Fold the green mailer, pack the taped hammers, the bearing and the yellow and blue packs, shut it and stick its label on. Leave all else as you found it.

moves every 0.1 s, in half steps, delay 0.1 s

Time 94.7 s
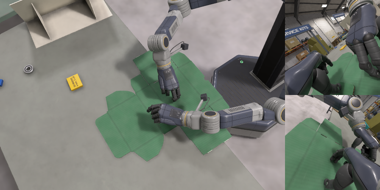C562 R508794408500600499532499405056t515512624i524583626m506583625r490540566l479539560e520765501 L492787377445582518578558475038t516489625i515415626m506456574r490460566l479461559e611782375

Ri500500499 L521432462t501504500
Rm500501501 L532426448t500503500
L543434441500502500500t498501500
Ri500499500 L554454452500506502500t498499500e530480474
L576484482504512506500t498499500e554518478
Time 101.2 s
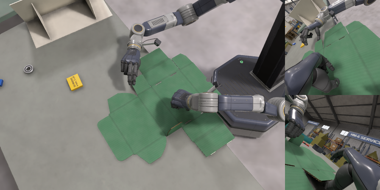C562 R467787419489561422492421439063t515507624i524586626m507586625r490540566l479539560e532797516 L519794390499600500573501431016t516475624i515433625m506456575r490460566l479461560e609768370

Li500499500
hold
Li500499500
Lt498500500
Rt501502501 Lt499495499i501504499m500500499r500500499
R498500498 Lt499490498i501510498m500500497r500500497l500500498
R496502496t501502500 Lt500483496i502516496l501500497
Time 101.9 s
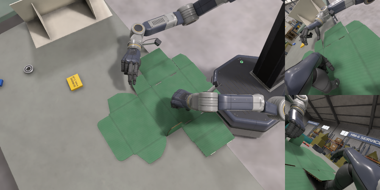C562 R467787419489561422492421439063t515507624i524586626m507586625r490540566l479539560e532797516 L519794390499600500573501431016t516476624i515433625m506456575r490460566l479461560e608768370

Lt501476493i504523492m500500497r500500497
Lt500480495i502512495m500500497r500500497l501499497
Rt500502500 L498534504502500500500t497504503i497483505m500500502r500500502l500500502
Lt497512505m500500502r500500502l500500502
Lt496515505
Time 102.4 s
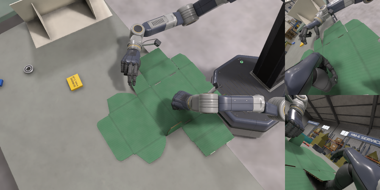C562 R467787418489562422492421439063t515508624i524586626m507586625r490540566l479539560e532796516 L520795389500600499573500432000t518463620i518451619m507456570r490460562l479460556e609768370

Lt496514504i498487503m500500502r500500502l500500502
Lt496514503i498488502
Lt496515502i499488502
Lt496515502
Rt500501500 L500502498500500500500t496516502i499490502
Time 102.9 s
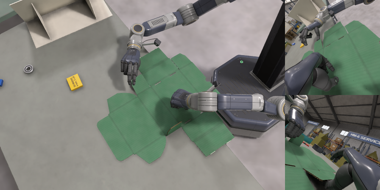C562 R466787419489561422492421439062t515509624i524586626m507586625r490540566l479539560e532796516 L519794390499600500573500431009t516469624i515435625m507456574r490460566l479461560e608768371

Rt500500499 Lt496517502i499489502
Rt500500499 Lt498508500
Rt500499500 Lt501495499i499496500
Lt502492499i499498500
R504498500t500500501 L506514500t502492499
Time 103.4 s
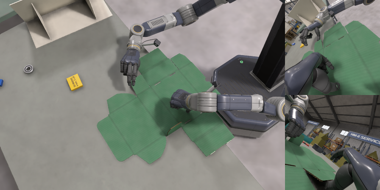C562 R466788418489561422492421439063t515508624i524586626m507586625r490540566l479539560e532796516 L518794390499600500572500431027t513483625i515427626m507456574r490460566l479461560e608768371

R506496502 L508530499500498500500t502494499i500501499
R506496502 L510538497500498498500t502494499i500502499
L508538497500498496500t503494500i501504500
Lt504494500i501506500
Lt505494500i502508500
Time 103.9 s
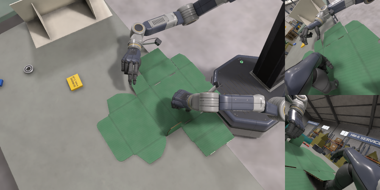C562 R467787419489561422492421439063t515507625i524586626m507586625r490540566l479539560e532797516 L519794390498600499573501432021t512476624i514424626m507456574r490460566l479461560e609769370

Rt501502500 Li502509499
R505490486508500499500 Lt506493500i502511499
R511472465520498498500 Li502512499
R522458446526498496500 Lt506492500i502513499
R533456434522500498500 Lt507491499i502513498
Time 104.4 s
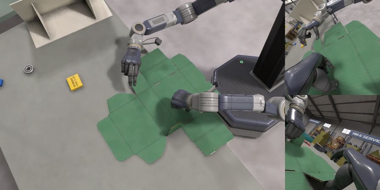C562 R468784416490567426492426434063t515508625i524586626m507586625r490540566l479539560e530793516 L519794390498600499573501432021t513477625i514427626m507456574r490460566l479461560e609769370

R539470431516500499500 Lt507490499i502513498
R544494427512500499500e488470471 Li502513498
R539522431512500499500 Lt507491499
R533550442512500497500 Lt507493499i500502499
R523552460510502499500 Lt508493500i500498500
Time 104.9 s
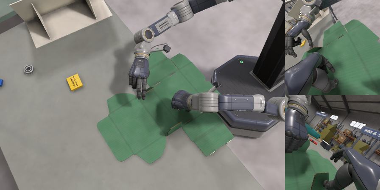C562 R477779399492577437491437423063t515508625i524586626m507586625r490540566l479539560e525782508 L520794389499600498573499432010t514473624i516440624m507456574r490460566l479461560e609768370

R512534481506502500500 Lt508494500i500497500
R500500500502500500500 Li499495501
R491472511t502499500 Lt508496500i499495501
R480442527 Li499494501
R471426544t501498500e480462523 Li499493501
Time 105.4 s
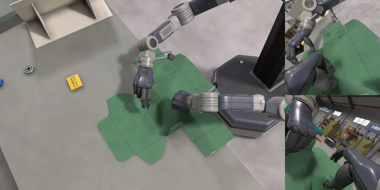C562 R481784393493582443490442419061t516510625i524586626m507586625r490540566l479539560e525782505 L520794389500600498573499432010t514472624i516438624m507456574r490460566l479461560e609768370

R467428558t499498500e480462529 Lt509497500i499492501
R469442568498498500500t499499500e487476533
R492466576496492498500e499502544 Lt509498501i499492502
R530496581492484497500e511536559 Li498493502
R554514584490480499500e523556564 Lt509498501i498493502
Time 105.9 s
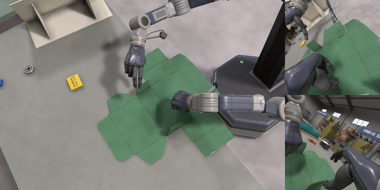C562 R475768409494581441492441420062t515508625i524586626m507586625r490540566l479539560e521776514 L520794388500600498573499432012t514472624i516435624m507456574r490460566l479461560e609768370

R562518585490478499500e531560561 Lt509499500i498492501
R564518585490476499500e536556555
R562518585490476497500e538554549 Li499492501
R562516583490478497500e541550543 Lt510499500i499492502
R562518583490478497500e545546540 Li499491502
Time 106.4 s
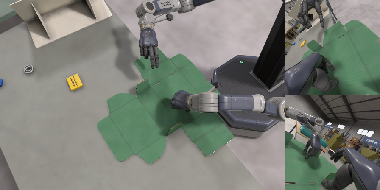C562 R490771430505575434506434425062t515508625i524586626m507586625r490540566l479539560e530791531 L520794389499600498573499431013t514473624i515434625m507456574r490460566l479461560e609768370

R564518583492480497500e549544538
R564518583494484500500e551544536
R558532575496488500500e558546531 Lt510499501i498490502
R552558558e569550519 Li498489502
R544578527e570552503
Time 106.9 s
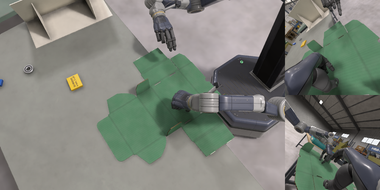C562 R510777455517570430518428433062t515508625i524586626m507586625r490540566l479539560e545804541 L519794389499600499573500431013t514473624i515434625m507456574r490460566l479461560e609768370

R533588495500498498500e561546487 Lt510500500
R525566464e538530479 Li499488501
R524518444498498498500e508512479 Lt511500500
R524470444500500500500e481494488 Lt511500500
R519438459506500502500 Li498487502
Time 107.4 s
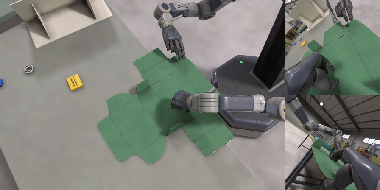C562 R519793452519568429518427434063t515508625i524586626m507586625r490540566l479539560e558815538 L519794389499600499573500431014t515473624i515434625m507456574r490460566l479461560e609768370

R521430462510500503500
R530442448512500503500 Lt511501501
R541466437512500503500 Lt510501501i498486502
R546494429512502503500t500503500e468478477 Li498485502
R541522433512502503500e482490479
